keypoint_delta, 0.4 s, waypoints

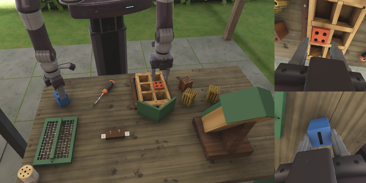R -370 695 668, -1 100 -1, -61 0 79, 50. L 109 636 721, -1 100 0, -99 0 -12, 55. Base. Camera 763, 0 71 70, 100 0 0

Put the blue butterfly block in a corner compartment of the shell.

R500477501498501503503501496 L524501507486500493513500506 B500500500
